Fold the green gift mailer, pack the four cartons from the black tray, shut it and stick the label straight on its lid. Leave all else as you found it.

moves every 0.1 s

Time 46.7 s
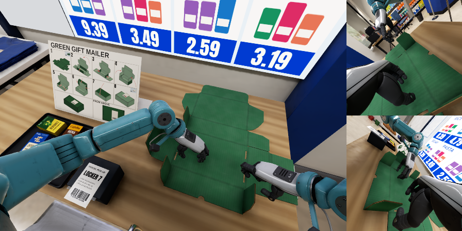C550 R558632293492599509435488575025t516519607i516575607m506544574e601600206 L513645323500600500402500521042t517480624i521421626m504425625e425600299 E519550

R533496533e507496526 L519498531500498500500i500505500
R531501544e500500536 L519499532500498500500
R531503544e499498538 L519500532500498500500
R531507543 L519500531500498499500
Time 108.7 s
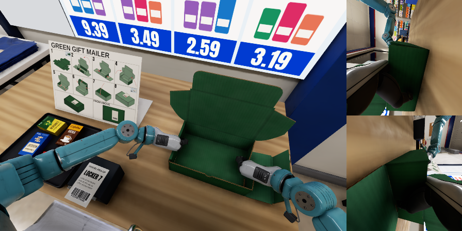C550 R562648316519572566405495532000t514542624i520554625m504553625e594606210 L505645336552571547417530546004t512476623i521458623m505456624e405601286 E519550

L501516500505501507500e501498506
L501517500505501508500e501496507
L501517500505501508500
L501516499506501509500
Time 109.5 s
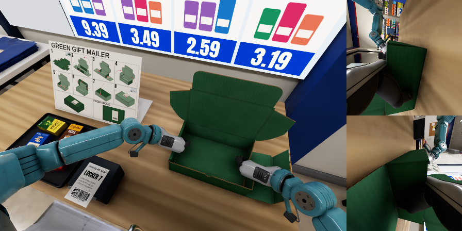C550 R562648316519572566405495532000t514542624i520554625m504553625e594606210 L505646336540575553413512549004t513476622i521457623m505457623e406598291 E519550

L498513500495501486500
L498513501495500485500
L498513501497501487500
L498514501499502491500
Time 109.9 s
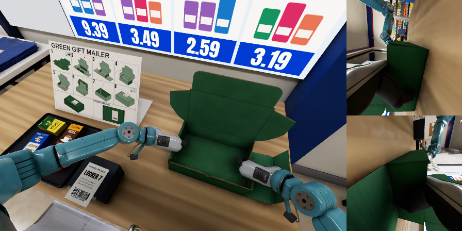C550 R561648316519573566405495532000t515542624i520554625m504553625e593606210 L506645336551570550416529546005t513478622i520460622m505458623e404599289 E519550

hold
L498516500498502502500
L498518499498501508500
L499518498497500510500
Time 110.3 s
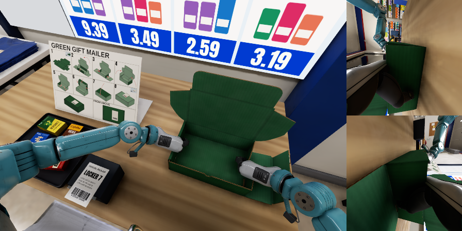C550 R561648316519572566406495532000t515542624i520554625m504553625e593606210 L505645337544572553415514551004t516475622i521456623m505457624e403595293 E519550

L500517498498498509500e505500505
L500516498499498504500e503502501
hold
L499511499
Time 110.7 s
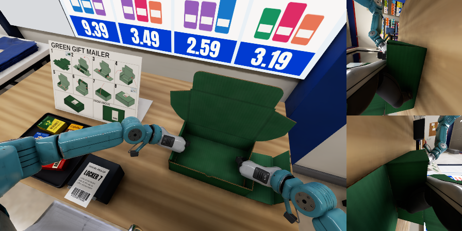C550 R561648316519572566406495532000t515542624i520554625m504553625e594606210 L505646336538576553413510548003t513475622i521456623m505456624e405594295 E519550

L499508499
L499505499
L499503498
L500502498
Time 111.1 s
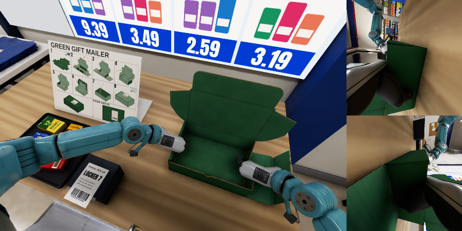C550 R561648315519573566405495532000t515542624i520554625m504553624e593606209 L505646336538576553413510549004t514475622i521456623m505456624e404594294 E519550

hold
L500503499
hold
Lt502481496i497514493m500506496
L500501499t501493499i499505498m500502499
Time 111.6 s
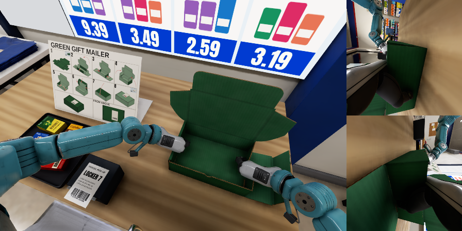C550 R561648315519573566405495532000t515542624i520554625m504553624e594606209 L505646336538575553413510549004t514476623i521456623m505456624e404594294 E519550

L500500499t500501500i500499500m500499500
L500499500m500498500
L500497500t500501499i500498501m500498500
L499493500t500501499i500497501m500497500
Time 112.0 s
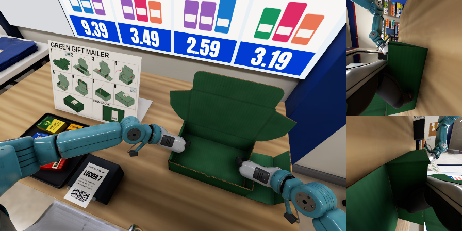C550 R561648315519573566405495532000t515542624i520554625m504553624e593606209 L505644335539575553413510549009t514479623i521455624m505454624e404594294 E519550

L499490501t500503500i500496499m500492501
L500485501t501508501i501478500m500485501
L501480501t501511502i501464499m500475501
Rt503523490i500480490m500493496 L501473500i500477500
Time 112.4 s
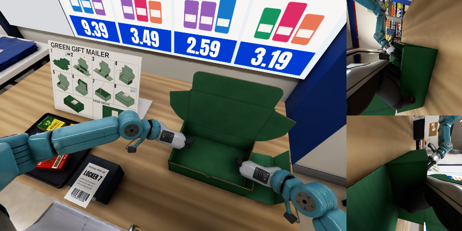C550 R561648315519573566405495532000t515542624i520554625m504553624e594606209 L505637335539575553413510549041t515487624i522429624m505434625e403592295 E519550

L500468501t500503501i499489501m499486501
L500464501t500498500m499494500
Rm501494497 L501463500499500501500t500496500i500500501
L507473496494497503500t500495500
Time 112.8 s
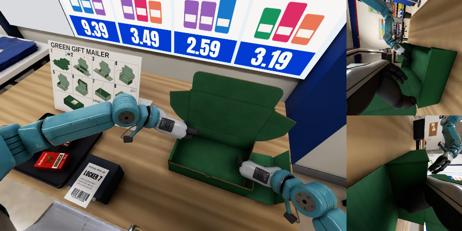C550 R561648315519573566405495532000t515541624i520554625m504553624e594606209 L505622335537577552413510548047t515486624i521425625m504425625e401588298 E519550

L513484494488494506500t500495500
L516489493485494508500t500496500
L516489493484494508500
L515490492484493508500
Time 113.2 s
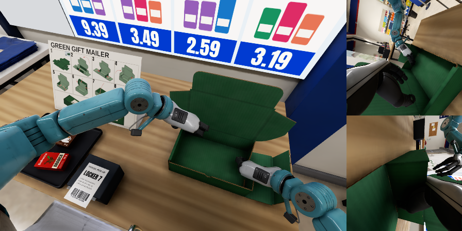C550 R561648315519573566405495532000t515541624i520553625m504553624e593606209 L511617331524590537408509537042t515482624i521425625m504425625e410588304 E519550

L513491493486494507500
L509494496491496505500
L505498499
hold
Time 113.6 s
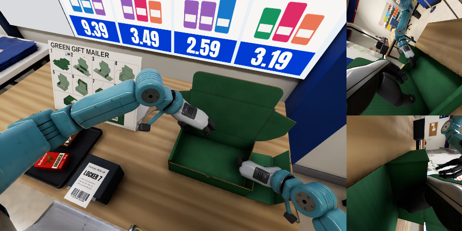C550 R561648315519573566405495532000t515541624i520553625m504553624e593606209 L514615329516595528405507532042t515482624i521425625m504425625e418588308 E519550

hold
hold
Rt501512496i500490496m500497499 L503504498496499502500
R501504500t500499500i500499500m500499500 L506507496493497503500
R501502500i500501500m500501500 L508508496492496504500
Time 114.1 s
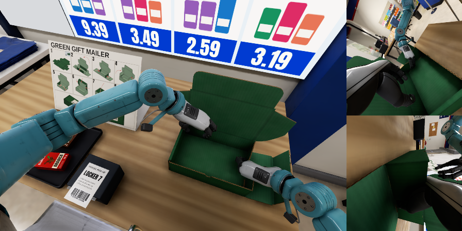C550 R561648315519573566405495532000t515540624i519554625m504553625e593606209 L515616328514596523405507530042t515482624i521425625m504425625e420588309 E519550

R501498499t500499500i500501500m500502500 L508508496492496504500
R500485495501500501500t500499500i500502500m500503500 L508509496492496504500
R498469490501500502500t500498500i500503500m500503500e505496490 L508509496492496504500
R497457487499500505500t500491499i500509499m500508500e509493491 L508510496492497504500
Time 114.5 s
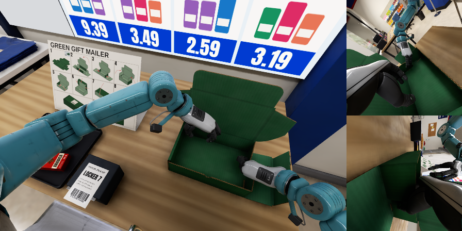C550 R561641313518573566405494532003t515538624i520557625m504556625e595605207 L518620326507599512403504523042t515482624i521425625m504425625e426589309 E519550

R498453487497499509500t500486500i501513500m500514501e515488494 L507513496493497504500
R505455489496498513500t500482500i501517500m500515500e521483497 L507518496493496504500
R513461492495498515500t500482500i501518500m500516500 L506523496494497503500
R521472496494498516500t500482500i501518500m500518500 L504526498496498502500
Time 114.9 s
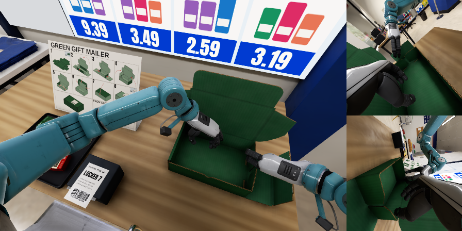C550 R562622308503578562407479531039t515520624i520575625m504573625e603598205 L521628324501600501402500518042t515482624i521425625m504425625e431591309 E519550

R527481500494498517500t500482500i501517500m500520500 L502527499
R530486501495498518500t501481500i500517500m500520500 L500528500
R531487502495499518500t501482500i500516500m500519500 L500527500
R530489502494499518500t500485498i500511499m500514500 L500524500
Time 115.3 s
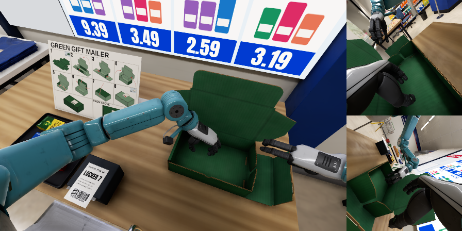C550 R574615308481581555415459531087t515496625i521598626m504598625e608593206 L522639323500600500402500517042t515482624i521425625m504425625e432595306 E519550

R528492502494498517500i500508499 L500519500
R525499502494498517500i500503499 L500514500
R521508503494498517500t500499500 L500511500
R513525503494498517500 L500510500
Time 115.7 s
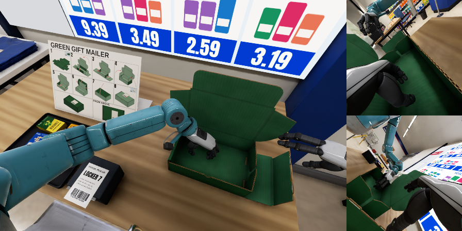C550 R584614308458578547427440533096t515488623i521606624m504606625e608594212 L522646323500600500402500517042t515482624i521425625m504425625e432597304 E519550

R506540504495498516500 L500510500
R500547504495499514500 L500509500
R498545503495499512500 L500508500
R498531502497499507500 L499507500
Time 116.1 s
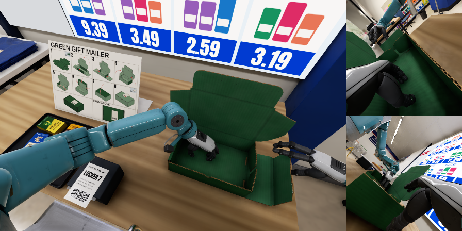C550 R585632309440569541441428536096t515488623i521606624m504606625e600600223 L522649324500600500402500517043t515483624i521425625m504425625e433598303 E519550

R499516501498500503500
Lt500495500i500502500m500501500
Lt500490499i499505500m500503500
Lt501487498i499507499
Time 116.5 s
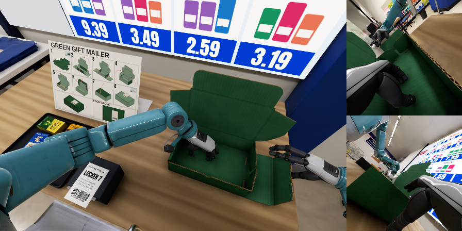C550 R584636310438568540443427537096t515488623i521606624m504606625e599601225 L522649324500600500402500517042t515482624i521426625m504426625e433597303 E519550

Lt500488498m500503499
Lt500495500i500504500m500501500
Lt500502501i500501500m500499500
R495504501 Lt500505501i500499500m500498500
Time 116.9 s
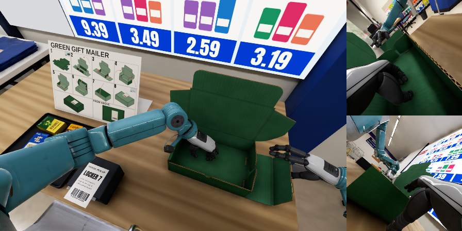C550 R584636310439568540443427537096t515488623i521606624m504606625e599601225 L522649323501600500402501517029t516472623i521428625m504428625e433598303 E519550

R488511502500501500500 Lt499507501i500499500m500498500
R484511503
R484506504500501500500 Lt499508502i500499501m500499501
R486501505
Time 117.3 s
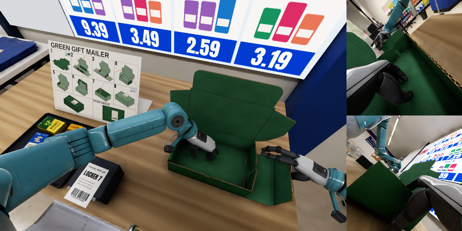C550 R578639311439568541443427538096t515488623i521606624m504606625e596603224 L522649323501600500402501517031t516473623i521427625m504426625e433598303 E519550

R489500505
R492499503 Li500498500m500499500
R495497502 Lt500506501
R496491502
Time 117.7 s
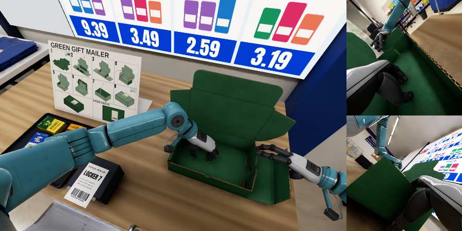C550 R575638312439568541443427538096t514486622i521606624m504606625e595604224 L522649323501600500402501517032t516474624i521427625m504426625e433598303 E519550

R494485503t501502501
R491481504501500501500t502503501e504498494
R489481505501500502500 Lt499507501
R488484505502500503500t502505502
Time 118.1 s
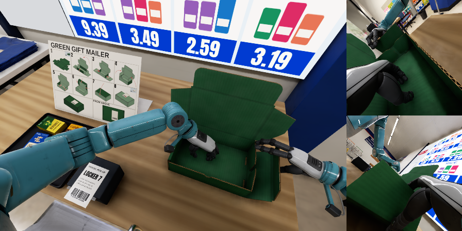C550 R571631313439568541444426537096t515485622i521606624m504606625e596604222 L522649324500600500402500517033t516474624i521427625m504426625e433598303 E519550

R487486505502500504500
R486489505502500504500t501505502
R485491505502500503500t501505502
R485492506502500503500
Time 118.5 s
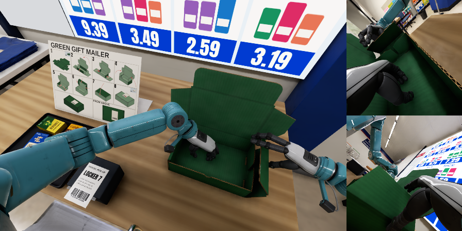C550 R566626315436564543447423535096t515488623i521606624m504606625e594605222 L522649324500600500402500517033t516474623i521427625m504426625e433598303 E519550

R486494506502500503500
R487496506502500503500t501503501
R487498505
R490500504t500502501
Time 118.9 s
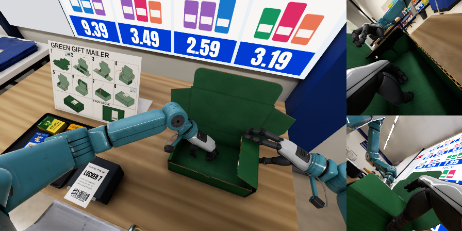C550 R560623317434560544450420533096t516489623i521606624m504606625e591606223 L522649324501600500402500517033t516474623i521427625m504426625e433598303 E519550

R495501502
hold
R499501501
Rt500502501
Rm500487501
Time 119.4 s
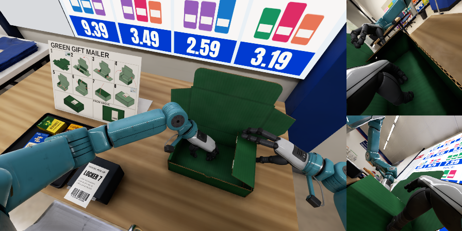C550 R559623318434560544450420533096t515488623i521606624m504606625e591607223 L522649324500600500402500517033t516474623i521427625m504426625e433598303 E519550

Ri501489503m500485501
Ri502485504m499487501
Ri503485504m499488501
Ri502485502m499489501
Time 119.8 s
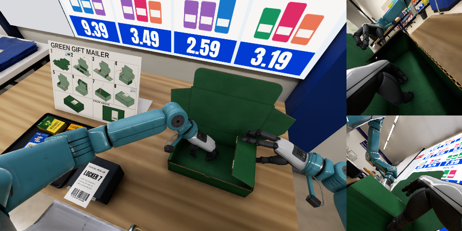C550 R559623318434560544450420533085t515488623i524591628m503587627e591607223 L522649324500600500402500517033t516474623i521427625m504426625e433598303 E519550

Ri500485501m500489500
Ri499485501m500489500
Ri498485499m500489499
Ri499489499m500489499
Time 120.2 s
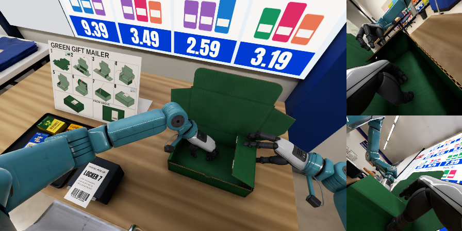C550 R559623318434560544450420533067t515488623i522568629m503573627e591607223 L522649324500600500402500517033t516474623i521427625m504426625e433598303 E519550

Ri499489499m500489499
Ri499492498m501490498
Ri500496499m501490498
Ri500504501m501490498
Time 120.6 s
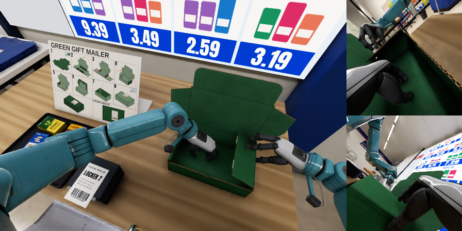C550 R559623318434560544450420533054t515488623i521556627m504560625e591607223 L522649324500600500402500517033t516474623i521427625m504426625e433598303 E519550

R498502502498499497500i501507502m500490498
R495503505495497492500m500492497
R492505506492495488500i500502500m500495498
R492506505491495487500i500497499
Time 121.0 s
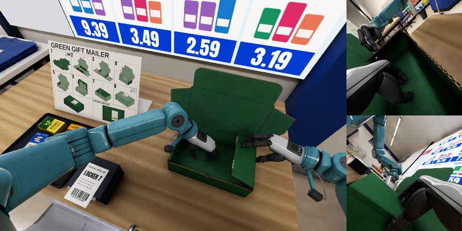C550 R557625319441572535438431537053t515488623i522562628m504551622e594604225 L522649324500600500402500517033t516474624i521427625m504426625e433598303 E519550

R492508504492495486500i499495499
R492509504493495486500i499494498
R492510504492496486500i499495498
R492511503492497485500i500497499
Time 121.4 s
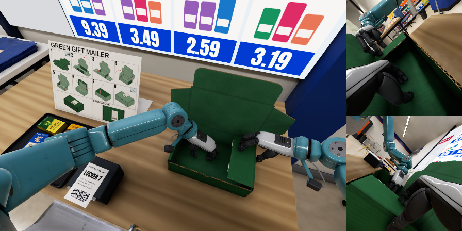C550 R555629320456587522422451540050t515488623i521555626m504550622e597600231 L522649324500600500402500517033t516474624i521427625m504426625e433598303 E519550

R492512503492497484500i500496498e507489515
R493514503492498484500t501503501m501500501
R493515503492498484500
R493514502493498485500i500497498
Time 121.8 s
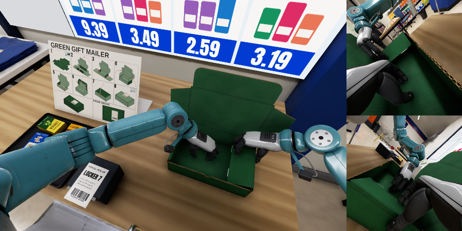C550 R553635320479597510412476541049t515486623i521552624m505550622e599596238 L522649324500600500402500517034t515475624i521427625m504426625e433598303 E519550

R494512501494498489500
R496508501497499495500
hold
hold
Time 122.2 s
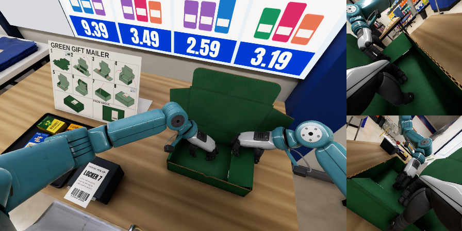C550 R553637320487599507410485541049t515486622i521549623m505550622e599594241 L522649324500600500402500517035t515477624i521427625m504426625e433598303 E519550

R497505500502500500500t500506502i500505503m499505503
R497506500505499498500i500503503
R498507498506499497500t500503501i500500502
R498507498506499497500t501507502i500499499m500499500
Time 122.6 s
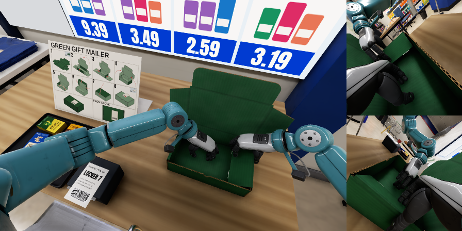C550 R553638320490599513409486539053t514485622i521552626m504555625e599595239 L522649324500600500402500517035t515477624i521427625m504426625e433598303 E519550

R499508497506499498500t501515504i500494496m500497498
R500507497506500498500t502523505i499491495m500494497
R500506497506500497500t502522504i499490495
R500506497506499497500t503520504i499490497m500494499
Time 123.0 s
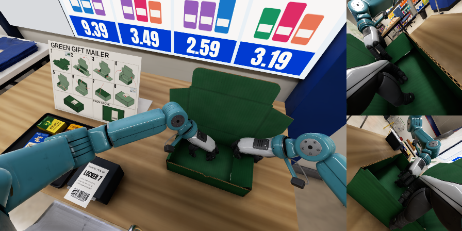C550 R554640319495597522408487537032t514499626i520545621m504549622e601596235 L522649324500600500402500517037t515478624i521427625m504426625e433598303 E519550

R499507497506499497500
R499506498506500497500
R499506498506500497500m500498499
R499508497506500497500t503508501i499494497
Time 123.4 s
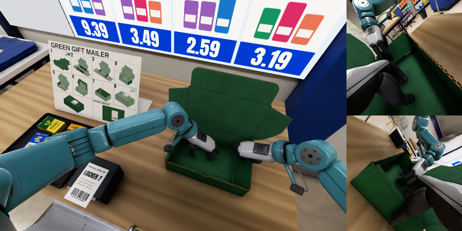C550 R555640318499595531407488535025t513504627i520544622m504545622e602597232 L522649324500600500402500517039t515480624i521427625m504426625e433597303 E519550

R500509497506500497500
R501509497506500497500
R502508496506500499500i501495498
R504508496507499501500t502505500i501496498
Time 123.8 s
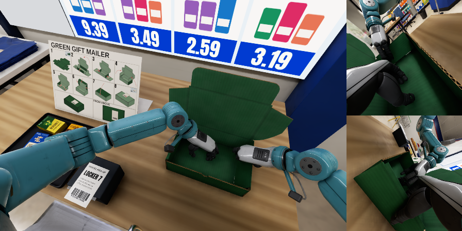C550 R555641318501592540407486533022t514507627i520543622m504545622e602597227 L522649324500600500402500517039t515480624i521426625m504425625e433597303 E519550

R505508495508499502500i501496498
R505507495508499503500t501504500
R506506495508498503500m500499500
R507506495508498502500t500504500i499493497
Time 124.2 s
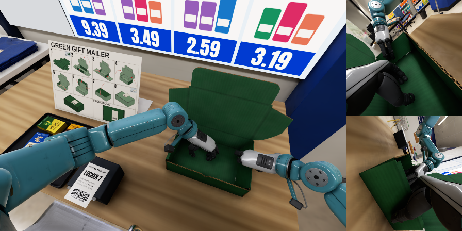C550 R556642317496586552406478528020t515509627i521545623m504545622e603598221 L522649324500600500402500517039t515480624i521426625m504425625e434597303 E519550

R507506495508499502500
R507506494508499502500t500503500m500498499
R507506494507499502500t501503500
R508506495507499502500m501497499
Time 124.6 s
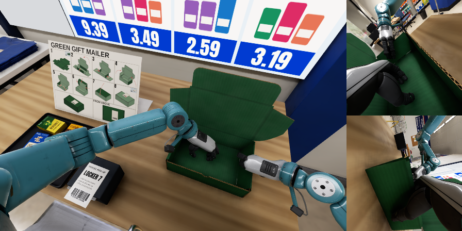C550 R557642316492579561407472523019t515512627i521546624m504546623e603599216 L522649323500600500402500517038t515478624i521425625m504425625e433597303 E519550

R508507496508499502500
R508507496508499502500t501511498i498489495m501494498
R508507496508499502500t501521494m500493498
R508507496507500502500t501522494i498487494m500493497
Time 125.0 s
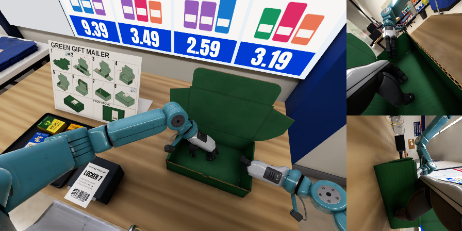C550 R558643315488570570408466518011t515520625i520546624m504546625e601601211 L522649324500600500402500517038t515478624i521425625m504425625e433598303 E519550

R506505498505500501500t502517495i499486493m500492495
R504504499t502513497m501491494
hold
hold
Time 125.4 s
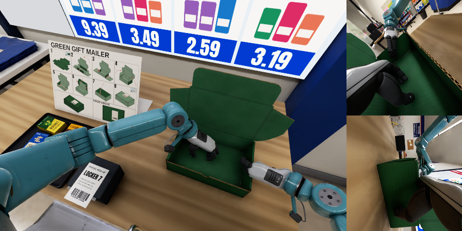C550 R559643315487568573408465516009t515521624i521544623m506545624e599603210 L522649323500600500402500517038t515478624i521425625m504425625e433597303 E519550

Rm499491495
R503504499499501499500t502510498i499491495m499492495
R501504500498502497500t502508499i499492496m500493496e506495501
R501506500t502506499i500493497e505496502
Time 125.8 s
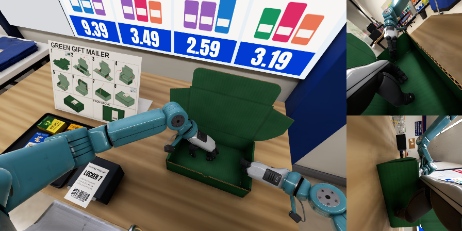C550 R558643315490569572407468518009t514520624i520544623m507545624e600602210 L522649324500600500402500517038t515478624i521425625m504425625e433598303 E519550

R501508500499501499500t502505499
R501510500
Rt503505500i498494498
Rt504505500i498496498
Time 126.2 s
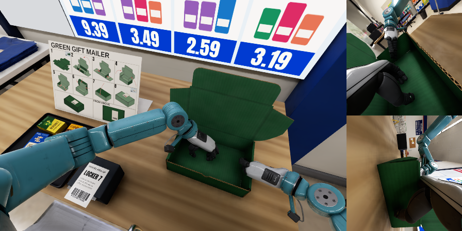C550 R558644315491569572407468519009t514519624i522543623m507543623e600601211 L522649324500600500402500517038t515478624i521425625m504425625e434598303 E519550

hold
hold
hold
R503505499t505514498i498492496m499494496
R503501499t506526494i497485492m499490494
